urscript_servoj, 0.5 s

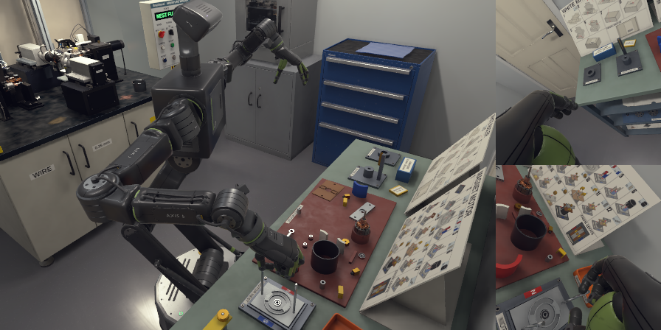R joints 111 109 -107 106 91 -59 -10, 356 -529 138, 0 0 -100, 99 12 0, 10, tips 18 29 106, 18 65 107, 7 44 74, -10 40 66, -22 39 59. L joints 82 83 -39 137 90 -98 52, 332 302 306, 0 0 -100, -100 0 0, 96, tips 15 12 123, 21 -106 124, 4 -106 125, -13 -107 122, -28 -104 102. Torso joints 437. Base. Camera 376 -1083 775, -13 84 -53, 99 15 -1
servoj([1.9338, 1.8981, -1.8590, 1.8494, 1.5844, -1.0212, -0.1770]) # right
rq_move(227) # right
set_thumb([0.018, 0.029, 0.106]) # right
set_index([0.018, 0.065, 0.107]) # right
set_middle([0.007, 0.044, 0.074]) # right
set_ring([-0.010, 0.040, 0.066]) # right
set_little([-0.022, 0.039, 0.059]) # right
servoj([1.4249, 1.4439, -0.6891, 2.3848, 1.5781, -1.7031, 0.9009]) # left
rq_move(0) # left
set_thumb([0.015, 0.012, 0.123]) # left
set_index([0.021, -0.106, 0.124]) # left
set_middle([0.004, -0.106, 0.125]) # left
set_ring([-0.013, -0.107, 0.122]) # left
set_little([-0.028, -0.104, 0.102]) # left
set_torso([0.437])
set_base([0.000, 0.000, 0.0000])

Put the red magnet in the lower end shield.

servoj([1.9334, 1.8978, -1.8598, 1.8486, 1.5845, -1.0205, -0.1776]) # right
rq_move(38) # right
set_thumb([0.018, -0.008, 0.124]) # right
set_index([0.023, 0.103, 0.125]) # right
set_middle([0.005, 0.095, 0.125]) # right
set_little([-0.021, 0.039, 0.060]) # right
set_base([0.000, 0.000, 0.0002])
